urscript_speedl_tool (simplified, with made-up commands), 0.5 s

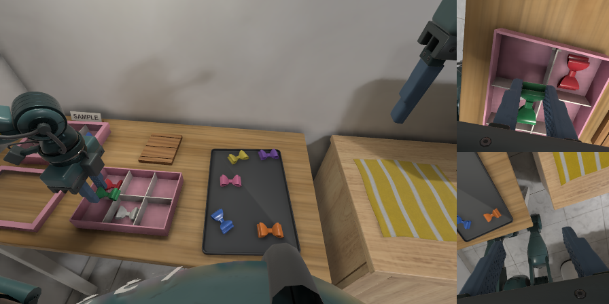R 252 163 218, 0 100 0, 98 0 -21, 68. L -296 420 282, 0 100 0, 8 0 100, 26. Base. Head 12 46. Camera 493, 0 72 69, 100 0 0

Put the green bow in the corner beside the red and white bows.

right: speedl(in_tool([0.000, 0.000, 0.000, 0.00, 0.00, 0.00]), a=5)
right: rq_move(98)
left: speedl(in_tool([0.046, -0.026, 0.010, 0.00, -0.01, 0.01]), a=5)
left: rq_move(195)
set_base([0.000, 0.000, 0.000])
set_head([0.00, 0.00])
